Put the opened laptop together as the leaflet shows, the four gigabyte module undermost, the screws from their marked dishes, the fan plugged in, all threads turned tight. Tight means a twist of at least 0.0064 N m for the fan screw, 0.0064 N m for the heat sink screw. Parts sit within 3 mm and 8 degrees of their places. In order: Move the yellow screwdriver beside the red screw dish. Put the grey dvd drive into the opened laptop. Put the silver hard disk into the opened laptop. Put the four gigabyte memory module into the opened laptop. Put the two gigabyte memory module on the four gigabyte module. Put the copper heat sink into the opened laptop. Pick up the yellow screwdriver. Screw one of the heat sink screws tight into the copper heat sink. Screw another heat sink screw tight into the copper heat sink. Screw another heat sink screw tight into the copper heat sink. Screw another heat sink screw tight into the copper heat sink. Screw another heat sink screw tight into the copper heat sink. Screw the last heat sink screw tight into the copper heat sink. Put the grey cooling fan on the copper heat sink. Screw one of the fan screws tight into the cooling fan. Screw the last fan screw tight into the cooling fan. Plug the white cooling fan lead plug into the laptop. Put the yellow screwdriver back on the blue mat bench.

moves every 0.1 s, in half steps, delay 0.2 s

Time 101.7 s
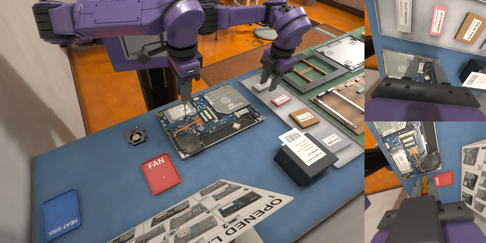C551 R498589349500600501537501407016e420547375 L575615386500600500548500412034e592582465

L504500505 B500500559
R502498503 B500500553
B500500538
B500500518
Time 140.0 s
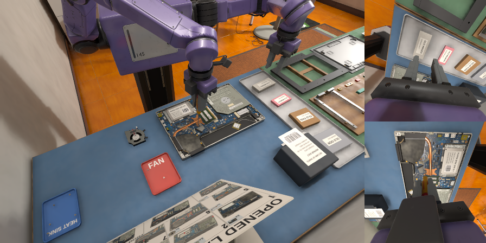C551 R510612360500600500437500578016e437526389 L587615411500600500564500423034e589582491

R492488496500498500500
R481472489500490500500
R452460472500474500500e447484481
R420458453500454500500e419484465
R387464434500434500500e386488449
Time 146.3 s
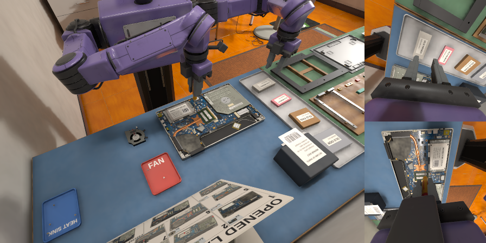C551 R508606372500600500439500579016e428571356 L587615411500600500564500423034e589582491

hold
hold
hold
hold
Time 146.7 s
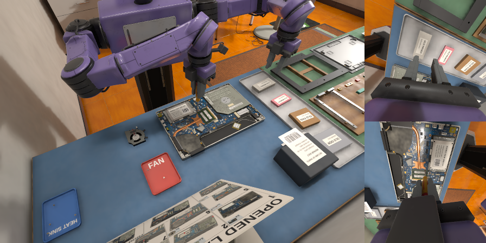C551 R510610373500600500432500573016e430575357 L587615411500600500564500423034e589582491

R500502500
R500504500
hold
R500506500
hold
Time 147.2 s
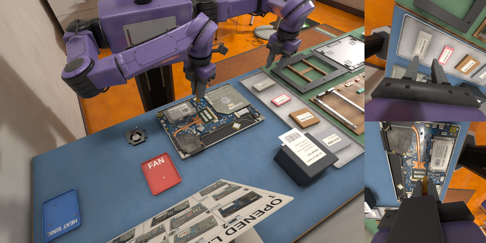C551 R510611373500600500432500573016e430575357 L587615411500600500564500423034e589582491

hold
R498502501
hold
hold
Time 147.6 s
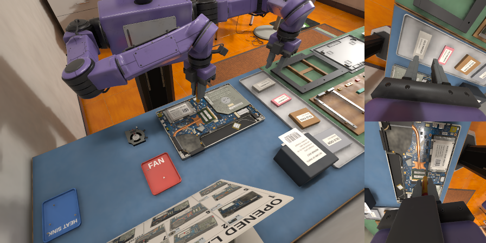C551 R510611373500600500432500573016e430576357 L587615411500600500564500423034e589582491

hold
R500500500
hold
R500496500
R500492500
R496490498
R495490497e493502498
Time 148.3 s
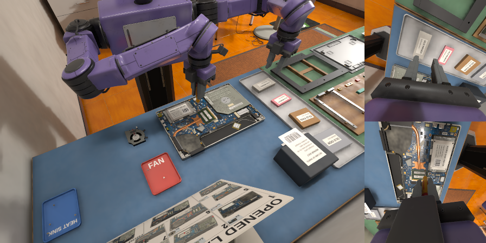C551 R510611374500600500432500573016e430576357 L587615411500600500564500423034e589582491

R495492497
hold
hold
hold
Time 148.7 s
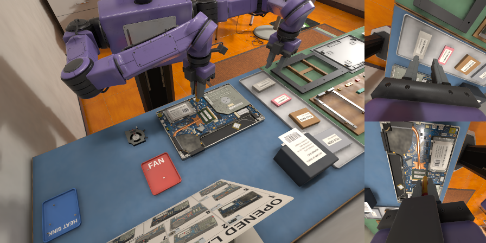C551 R509610373500600500432500573016e430575357 L587615411500600500564500423034e589582492

R501508502
R504516505499508498500
R505516503499548498500
R504510502499596498500e490466500
R502504499500636500500e490444503
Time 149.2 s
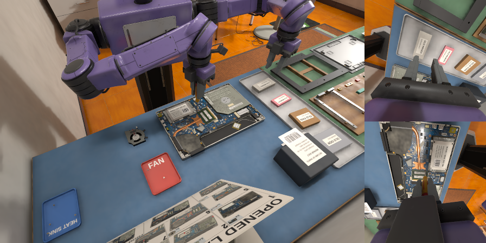C551 R509611373500600500433500575016e430576357 L587615411500600500564500423034e589582492

R500504497500656500500
R500504497500662500500e487430510
R500504497500666500500
R498504497500666500500e490430516
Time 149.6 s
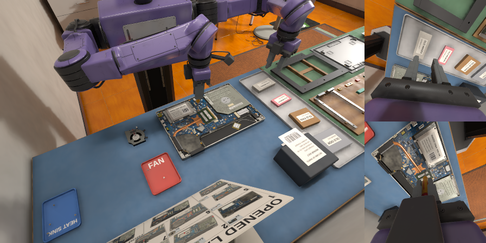C551 R510612373500600500494500600016e429569357 L587615411500600500564500423034e589582491

R498504497500666500500
R498504497500666500500e493430523
R499504498500666500500
R497502500500666500500e500430533
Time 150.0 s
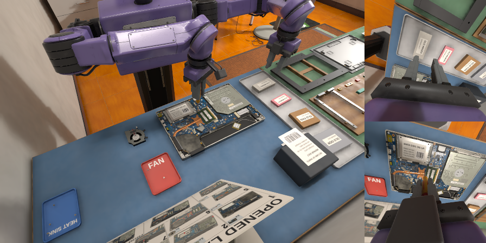C551 R510612373500600500573500569016e427558359 L587615411500600500564500423034e589582491

R497504500498666501500
R497504500500666500500e505432542
R497504500500666500500
R497504500500666500500e510436551
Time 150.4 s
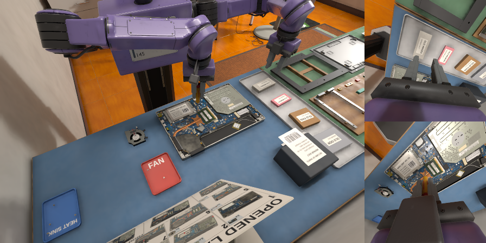C551 R509612373500600500599500488016e427547364 L587615411500600500564500423034e589582491

R498504501500666500500
R498504501501666502500
R498504501501666502500e521442565
R498504501501666502500
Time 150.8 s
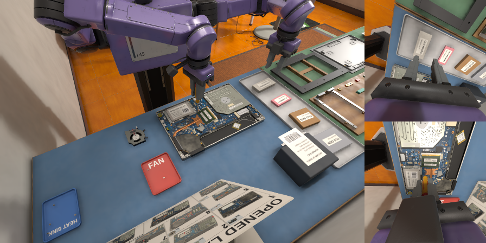C551 R509612373501600500554500416016e427537371 L587615411500600500564500423034e589582491

R500504503500666503500
R500504503500666503500e529456576
R500504503498666501500
R501504502500666500500e527474563
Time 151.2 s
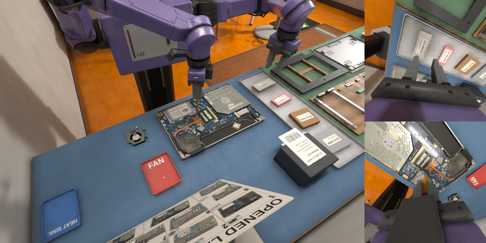C551 R509612373501600501470501405016e431528382 L587615411500600500564500423034e589582491

R501504502500666500500e519484544
R500504500500666500500e513494523
R500504500500664500500e509498511
R502504499500664500500e505500503
